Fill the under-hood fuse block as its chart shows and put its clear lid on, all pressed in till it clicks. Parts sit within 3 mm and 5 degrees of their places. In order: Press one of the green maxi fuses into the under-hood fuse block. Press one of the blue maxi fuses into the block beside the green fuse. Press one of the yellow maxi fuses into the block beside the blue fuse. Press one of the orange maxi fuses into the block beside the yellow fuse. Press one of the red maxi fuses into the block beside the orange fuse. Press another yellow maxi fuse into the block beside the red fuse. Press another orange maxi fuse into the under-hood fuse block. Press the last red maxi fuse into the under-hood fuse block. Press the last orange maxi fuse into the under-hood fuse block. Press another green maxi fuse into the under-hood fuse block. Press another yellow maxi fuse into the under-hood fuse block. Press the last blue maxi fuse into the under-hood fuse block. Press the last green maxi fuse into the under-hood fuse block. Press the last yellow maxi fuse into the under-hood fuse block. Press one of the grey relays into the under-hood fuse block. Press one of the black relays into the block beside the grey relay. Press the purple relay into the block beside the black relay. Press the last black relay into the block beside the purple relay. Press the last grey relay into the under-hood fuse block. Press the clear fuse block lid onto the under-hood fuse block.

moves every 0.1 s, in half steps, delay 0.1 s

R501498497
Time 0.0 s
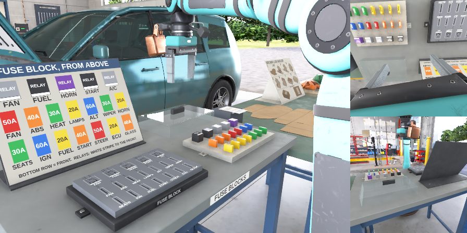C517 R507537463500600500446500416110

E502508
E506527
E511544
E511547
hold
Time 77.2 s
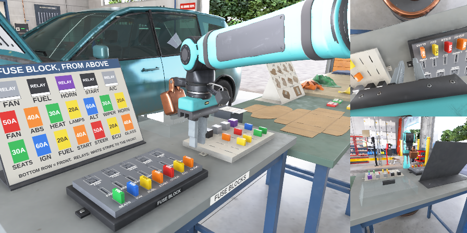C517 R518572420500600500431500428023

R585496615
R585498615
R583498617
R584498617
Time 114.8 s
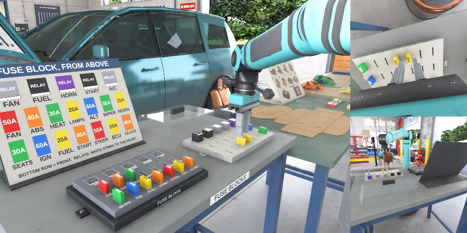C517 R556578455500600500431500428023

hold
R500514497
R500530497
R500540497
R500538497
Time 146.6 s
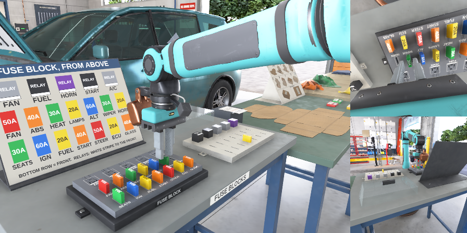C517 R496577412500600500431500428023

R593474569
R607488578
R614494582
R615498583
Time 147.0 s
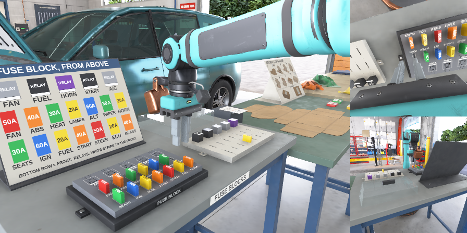C517 R508572421500600500431499428023

R618498583
R618498583
R618498583
R617498585
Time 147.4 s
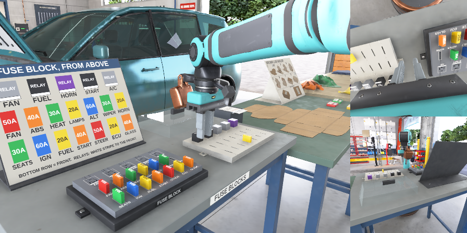C517 R525572434499600499431499428023

R617498585
R617500585
R615502583
R609506576
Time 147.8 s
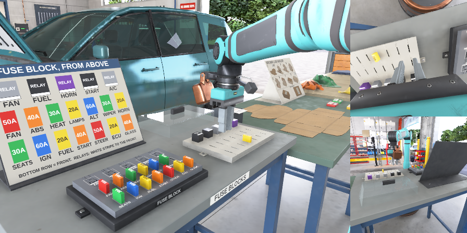C517 R543572447499600499431499428023

R599512569
R579518554
R558524541
R536524523
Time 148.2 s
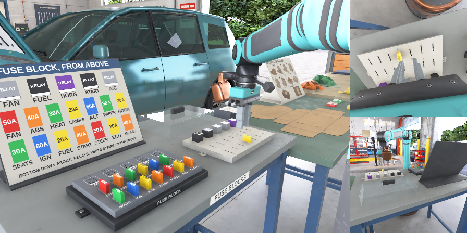C517 R558574458499600500431499428023

R521522513
hold
hold
hold
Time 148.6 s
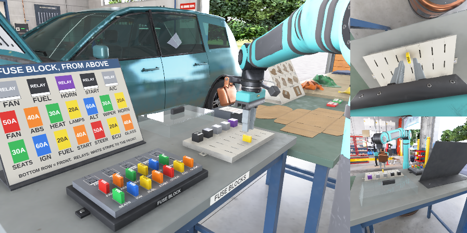C517 R563577461500600500431500428023

hold
hold
R500498497
hold
R499498496
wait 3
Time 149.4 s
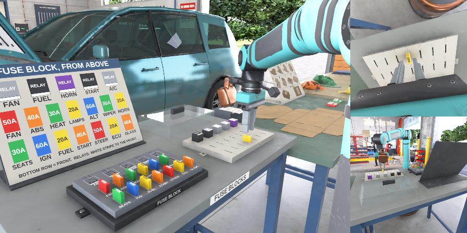C517 R563578461500600500431500428023

hold
R500514497
R500530497
R500540497
R500538497
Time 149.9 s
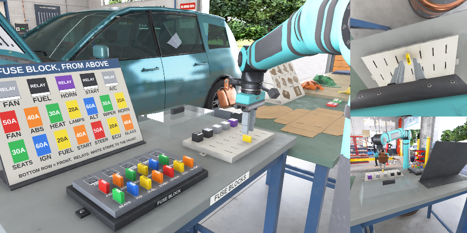C517 R563579461500600500431500428023

R500526497
R500516497
hold
hold
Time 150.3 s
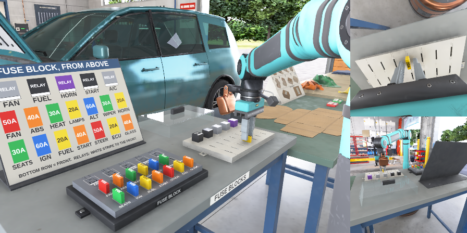C517 R562585461500600500431500428023

hold
R500498497500500500476
hold
hold
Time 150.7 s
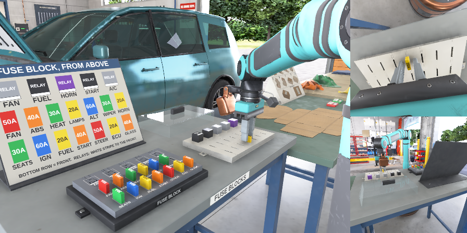C517 R562585461500600500431500428015

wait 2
R501496499
R501486499
R501472499
R497450494
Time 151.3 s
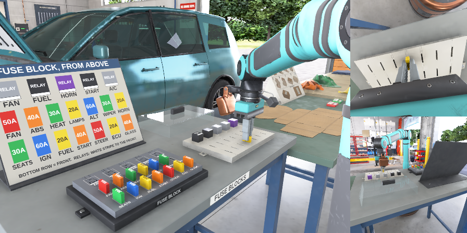C517 R562585461500600500431500428007

R492428488
R472420477
R446420458
R419438439
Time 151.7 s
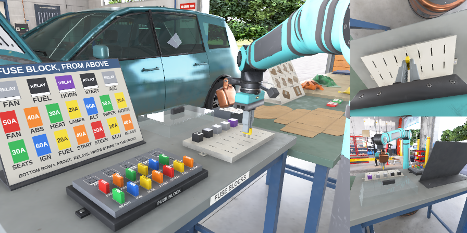C517 R561576460500600500431500428007

R401460425
R390480420
R387492417
R386496415
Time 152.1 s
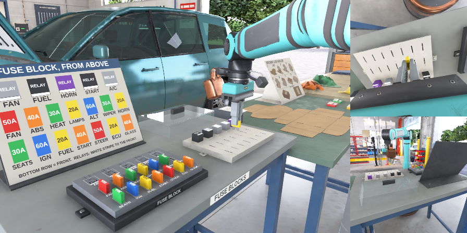C517 R548569451501600500431501428007

R385498414
R385498414
R385498414
R385498414
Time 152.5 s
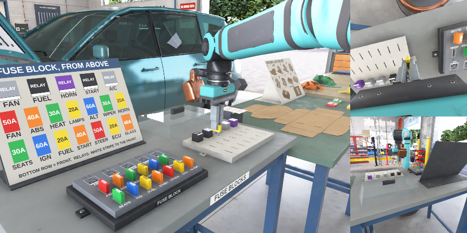C517 R530569438501600500431501428007

R385500414
R389506418
R400516427
R419526439
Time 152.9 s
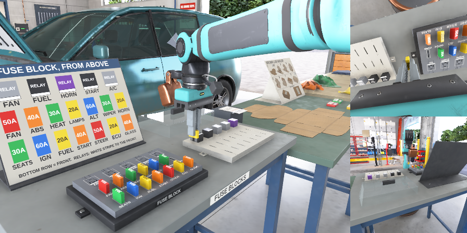C517 R513569426501600500431501428007

R442534456
R464534471
R481530485
R492522491
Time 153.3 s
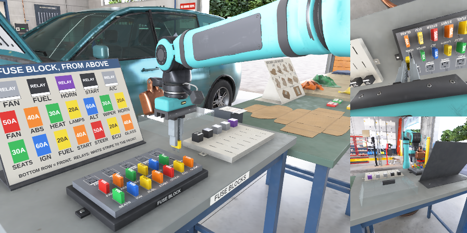C517 R502573418501600500431500428007

hold
hold
hold
R501498499
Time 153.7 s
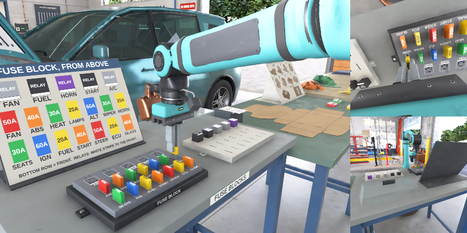C517 R501576417500600500431500428007

hold
hold
hold
hold
R503498500
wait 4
R501502499
R501508499
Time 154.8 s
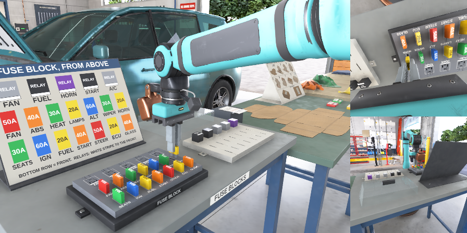C517 R501576418500600500431500428007

R501514499
R501520499
R501526499
R501530499
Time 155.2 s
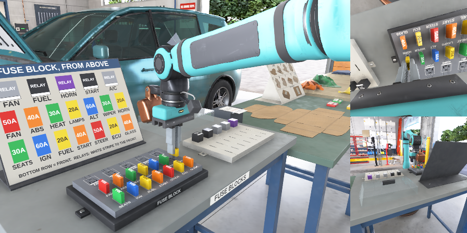C517 R501578418500600500431500428007

R501532499
R500532500
R500530500
R500522500
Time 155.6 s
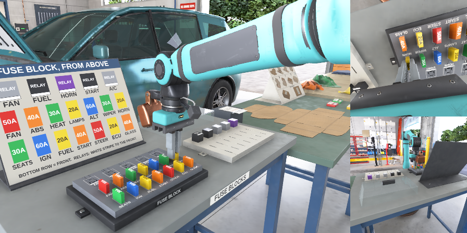C517 R501581417500600500431500428008

R500510500500500500500
R500496500
R501494499
R501492499
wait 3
R501492499500500500516
hold
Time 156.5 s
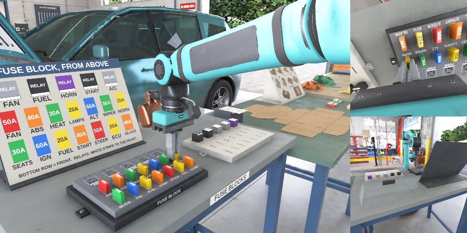C517 R501581417500600500431500428007

hold
hold
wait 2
R500488500
R501472501
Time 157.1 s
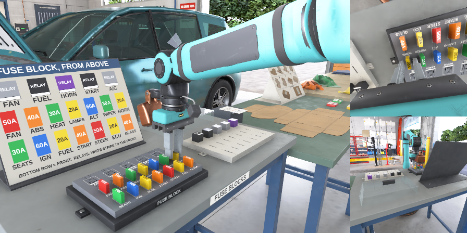C517 R501580418500600500431500428023

R510458513
R523450536
R542456565500500500518
R559468593
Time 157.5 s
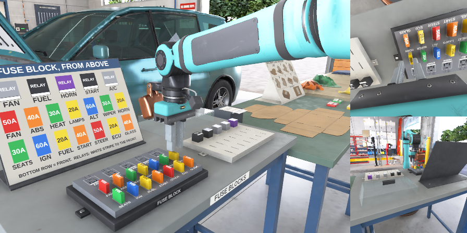C517 R503575420500600500431500428025

R569482611
R575492619
R578496622
R578498622
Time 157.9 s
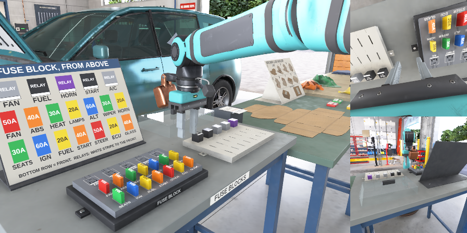C517 R512572437500600499431499428041

R579498624
R579498624
R579498624
R578498622
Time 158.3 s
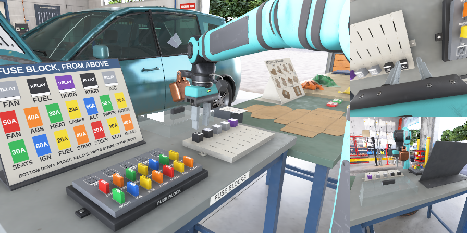C517 R524572456500600499431499428041

R575502616
R571506609
R560512592
R546518572
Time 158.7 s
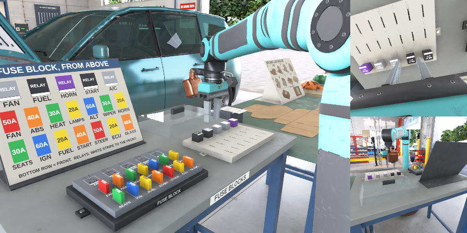C517 R535573474500600499431499428041

R533522549
R519522529
R511516514
R504508504
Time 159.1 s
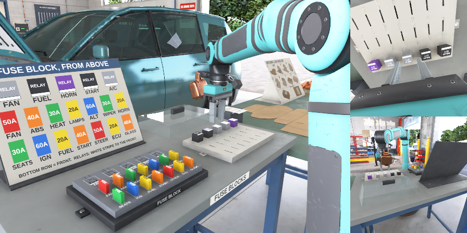C517 R540576482500600499431500428041

hold
hold
hold
R500498497
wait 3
R499514496
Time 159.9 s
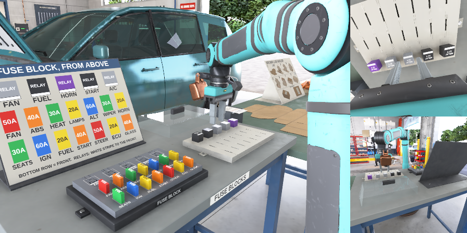C517 R541577482500600500431500428041

R499530496
R500540497
R500538497
R500526497
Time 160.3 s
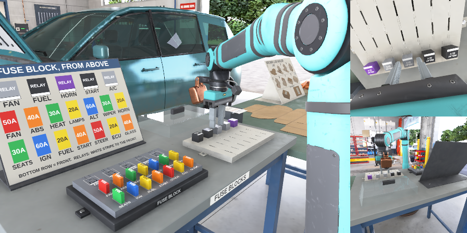C517 R540582482500600500431500428041

R500516497
hold
hold
hold
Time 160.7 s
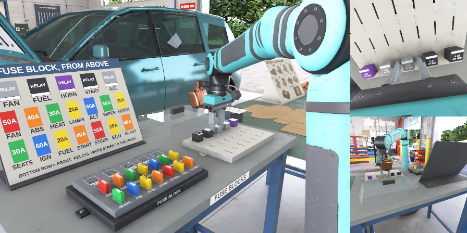C517 R540585482500600500431500428041

R501498499501500501460
R501498499501500501460
R500498497500500500473
hold
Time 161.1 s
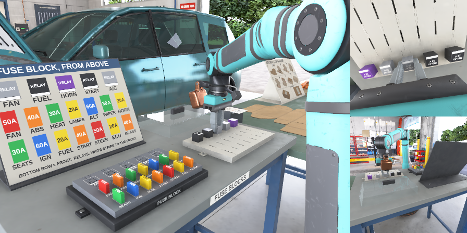C517 R540585482500600500431500428027

R500496497
hold
R500492497
R502478496
R502460496
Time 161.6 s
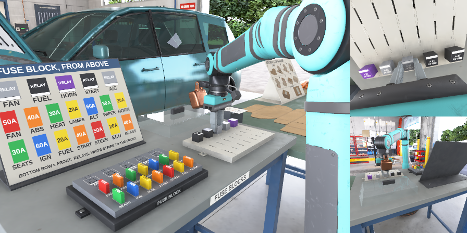C517 R540585482500600500431500428026

R496436490
R484418480
R460418455
R437430428
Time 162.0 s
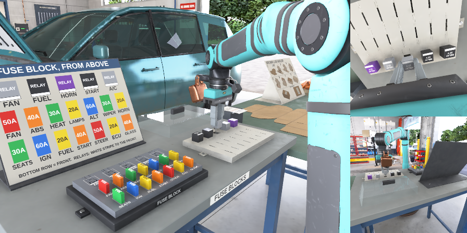C517 R540577482500600500431500428026

R416454406
R405474394
R401488390
R401494387
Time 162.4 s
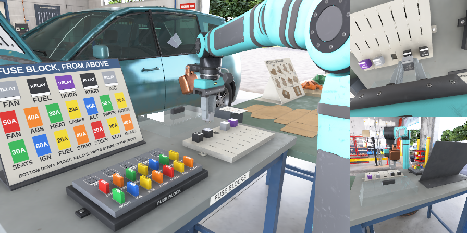C517 R529569470501600500431500427026

R400496386
R400498386
R398498387
R398498387
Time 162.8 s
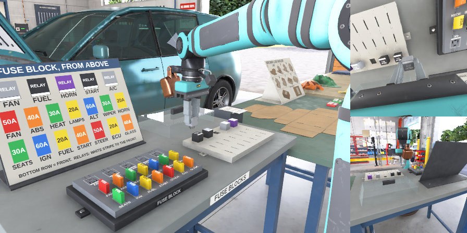C517 R514568453501600500431501428026

R398498387
R398498387
R398498387
R397498386
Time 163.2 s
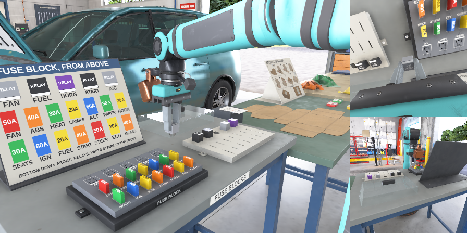C517 R498569436501600500431501428026

R397498386
R400498386
R400498386
R398498387
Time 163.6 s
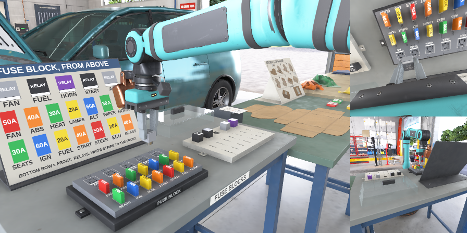C517 R482568419501600500431501428026

R398500387
R399502389
R408510397
R419518409
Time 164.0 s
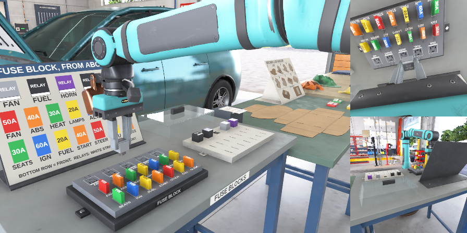C517 R467569403501600500431501428026

R438528432
R457536452
R474534472
R488528484
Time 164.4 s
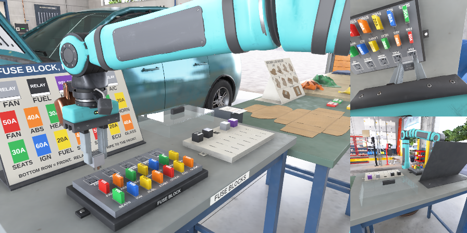C517 R456572391500600500431500428026

hold
R500506497
hold
hold
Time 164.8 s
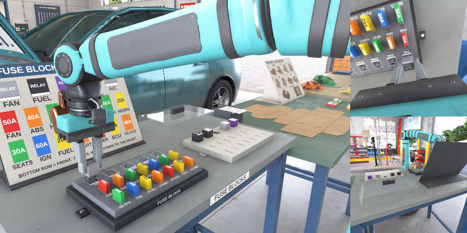C517 R454576389500600500431500428026

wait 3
R503498500
hold
hold
R501502501
R501508501
R501514501
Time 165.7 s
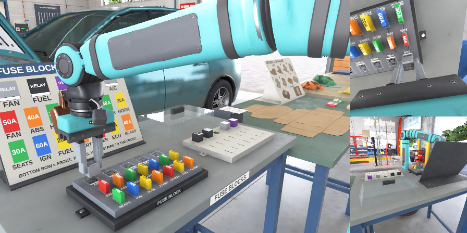C517 R454576389500600500431500428026

R503520500
R501524499
R501528499
R501536499
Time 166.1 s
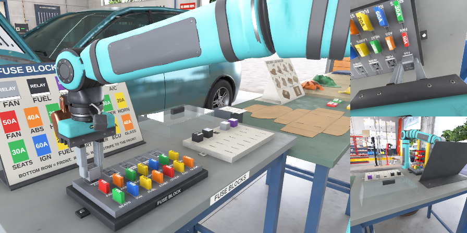C517 R455579389500600500431500428026

R501542499
hold
hold
R501512499
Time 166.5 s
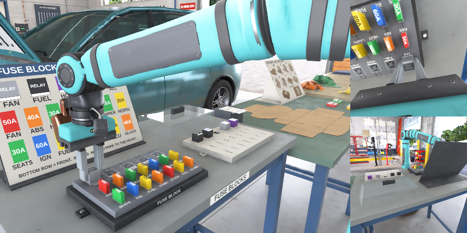C517 R455581389500600500431500428027

R501496499
R501492499
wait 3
R501492499501500501515
hold
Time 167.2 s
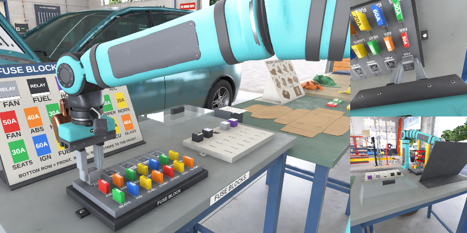C517 R454581389500600500431500428026

hold
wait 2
R501496499
R503492500
R504480502
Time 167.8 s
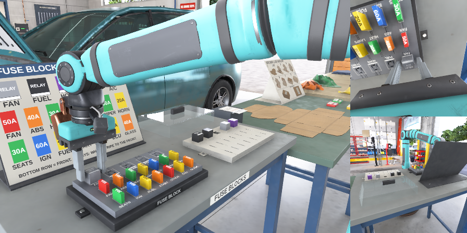C517 R454580389500600500431500428041

R508466506
R525456526
R544454546
R569464572
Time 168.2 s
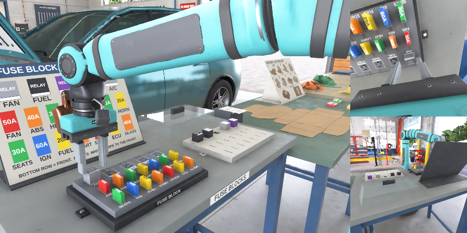C517 R456575391499600500431500428041

R585478590
R594488601
R598494606
R601498606
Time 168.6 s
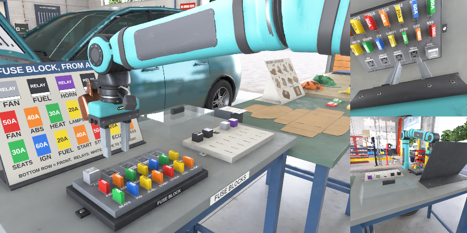C517 R468572404499600500431499428041

R602498607
R602498607
R602498607
R602498607
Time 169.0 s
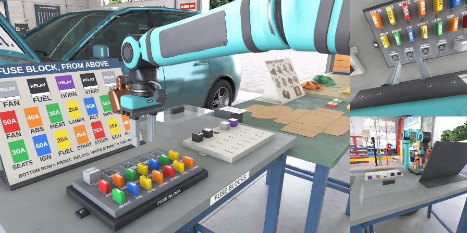C517 R483572421499600500431499428041

R602500607
R603498609
R602498607
R601498609
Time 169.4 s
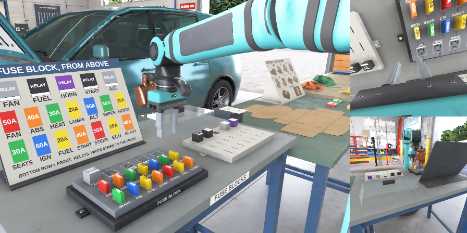C517 R498572437499600500431499428041

R601500606
R595504600
R587510591
R569518572
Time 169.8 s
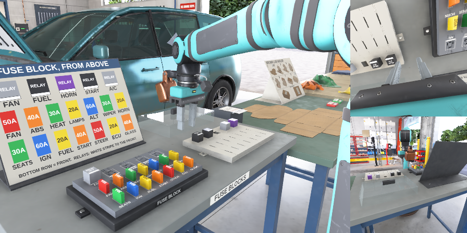C517 R513572453499600500431499428041

R552522555
R535524533
R519520517
R508514506
